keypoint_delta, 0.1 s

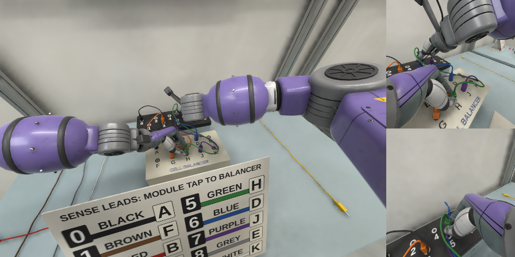R -63 361 455, -55 77 32, 51 0 86, 1, tips 15 36 125, 16 58 126, 7 45 63, -10 43 55. L -30 386 268, 62 77 -17, -27 0 -96, 0, tips 16 -37 124, 16 -58 127, 6 -45 63, -10 -43 56. Base. Head 0 46. Camera 511, 0 72 70, 100 0 0

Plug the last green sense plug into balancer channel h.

R504513499502500504497500496t503519494i503481493r500499501 L499501500498501496500501505t501473488i507532485m500500500r500500500 B500500500
